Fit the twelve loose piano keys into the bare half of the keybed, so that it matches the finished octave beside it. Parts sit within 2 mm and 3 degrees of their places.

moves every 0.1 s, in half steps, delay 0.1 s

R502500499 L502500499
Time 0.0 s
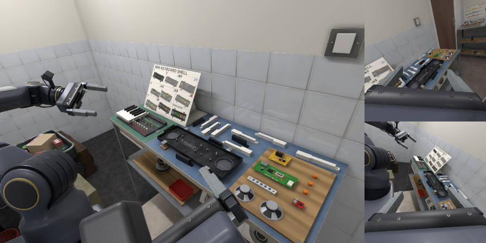C530 R492555293479536591586463535110e454502189 L422563405598522498490538408110e341534333

B502503503
B506510511
L501500502 B511520522
B516530534
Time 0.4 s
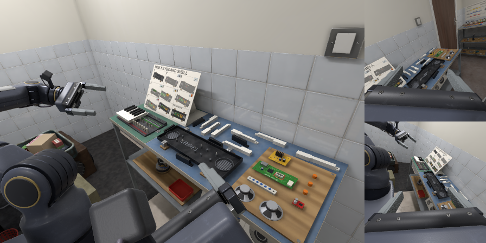C530 R492555298476536590585463538110e456502195 L418562409598522501493538408110e339534335

B521539544
B525547552
B528553558
B530558564
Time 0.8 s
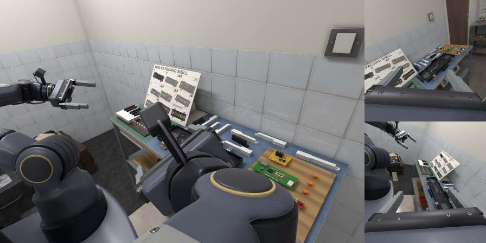C530 R486555335461536585577463551110e468502222 L395563431596522518508538408110e331534344

B531561566
B532563568
B531560566
B529557564
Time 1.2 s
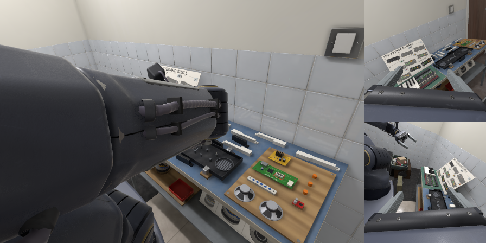C530 R474555370448537577567463564110e476502259 L368563450592522534524538410110e319534353

B527552558
B524546551
B521538542
B515528531
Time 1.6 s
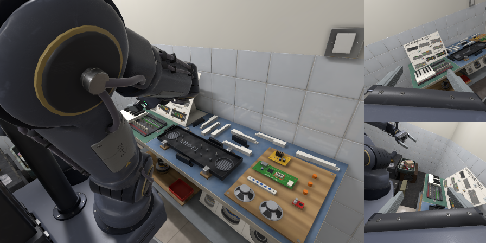C530 R459555398437537568557463573110e478502289 L343563462586522547537537415110e308534358

B510518520
B504507509
hold
hold
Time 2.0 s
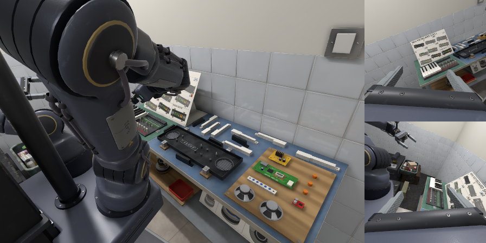C530 R455555404434537566555463575110e477502296 L337563463584522550540538416110e306534359

hold
hold
R500500500
hold
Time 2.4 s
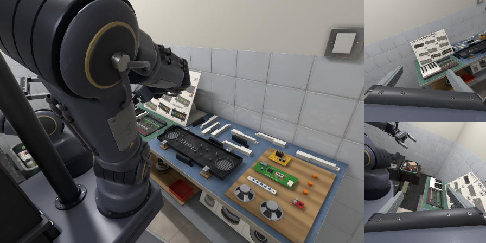C530 R455555404434537566555463575110e477502296 L337563463584522550540538416110e305534359

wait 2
R529514505495504493490
R560532509493508486473
R592548515487512481500
R610560517482514479460
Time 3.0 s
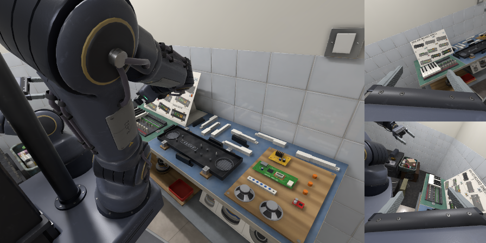C530 R463559405439543567555462574110e477499301 L336563463584522550540538416110e306534359

R616564517479514478460
R615568515478514478460
R615568515474516481470
R617570514473516484469
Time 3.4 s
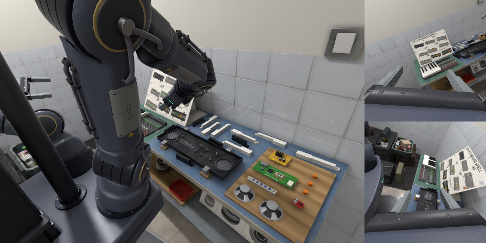C530 R486572408453560564557465574058e481495316 L337563463584522550540538416110e306534359

R615572513472516486500
R610572512471514489491
R606574512470514493500
R605578510471516495500
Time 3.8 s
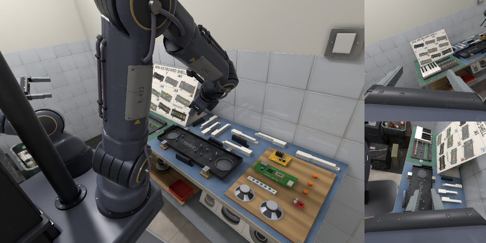C530 R509587411465576555562475575027e489495337 L337563463584522550540538416110e306534359

R599578510472514499500
R596582509473514501500
R592588510475514502500
R584588509478512503500
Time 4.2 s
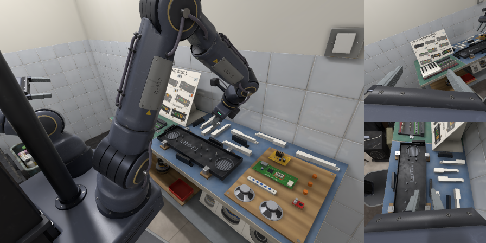C530 R530604413469586541569490572027e501504359 L337563463584522550540538416110e306534359

R561572506485510505500
R541554503489508504500
R519526500
R506508500
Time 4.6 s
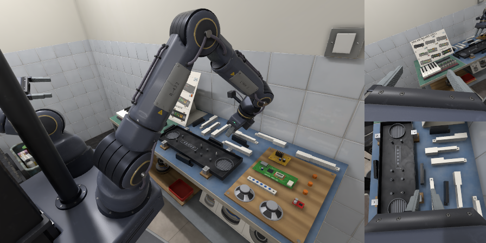C530 R542618414469589533573500568027e508513369 L337563463584522550540538416110e306534359

hold
hold
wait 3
R499498498
hold
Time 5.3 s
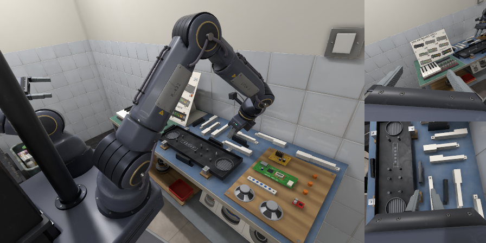C530 R542618414469589534574500568027e508513369 L337563463584522550540538416110e306534359

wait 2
R513518500
R526538502500498500500
R532550501
R530546502
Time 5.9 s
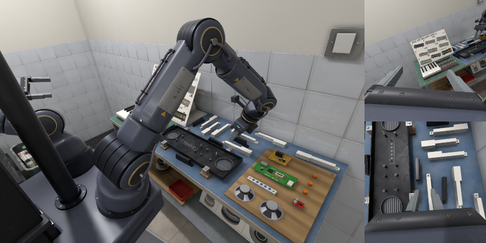C530 R546624415469589533573500568027e512519371 L337563463584522550540538416110e306534359

R519528500
hold
hold
hold
